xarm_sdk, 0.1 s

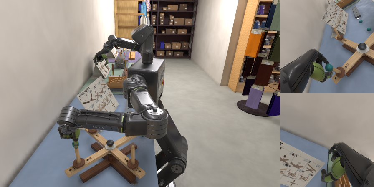R 461 -263 376, 1 1 -100, 100 0 1, 39, tips 15 10 115, 15 84 115, 6 43 74, -10 41 66, -21 39 60. L 226 474 239, 0 -1 -100, -71 70 -1, 12, tips 15 -28 124, 15 -65 125, 7 -44 65, -10 -41 58, -21 -41 52. Base. Camera -213 1007 772, 24 -88 -42, -96 -27 1
right.set_servo_cartesian([460.9, -263.2, 375.5, 179.6, -0.5, 90.2])
right.set_gripper_position(344)
right.move_thumb(15.0, 9.8, 115.2)
right.move_index(14.8, 83.7, 115.5)
right.move_middle(6.1, 43.5, 74.5)
right.move_ring(-9.6, 40.7, 65.8)
right.move_little(-21.4, 38.7, 59.7)
left.set_servo_cartesian([225.6, 474.3, 239.3, -179.5, -0.3, -134.8])
left.set_gripper_position(104)
left.move_thumb(14.8, -27.8, 124.1)
left.move_index(15.2, -65.3, 125.4)
left.move_middle(6.5, -44.0, 64.9)
left.move_ring(-9.6, -40.9, 57.6)
left.move_little(-21.5, -40.7, 52.2)
base.move(0.0, 0.0, 0.0)

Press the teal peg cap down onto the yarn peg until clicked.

right.set_servo_cartesian([461.0, -263.1, 375.5, 179.6, -0.6, 90.2])
right.set_gripper_position(346)
right.move_thumb(15.2, 10.6, 114.3)
right.move_index(14.8, 83.5, 115.5)
right.move_middle(6.1, 43.5, 74.6)
right.move_little(-21.2, 38.6, 59.8)
left.set_servo_cartesian([224.8, 475.2, 241.6, -179.6, -0.4, -134.9])
left.set_gripper_position(0)
left.move_thumb(15.9, -39.9, 121.2)
left.move_index(16.4, -53.9, 122.1)
left.move_middle(6.5, -43.9, 63.6)
left.move_ring(-9.7, -41.0, 57.4)
left.move_little(-21.3, -41.0, 51.2)
base.move(-0.1, -0.2, 0.0)
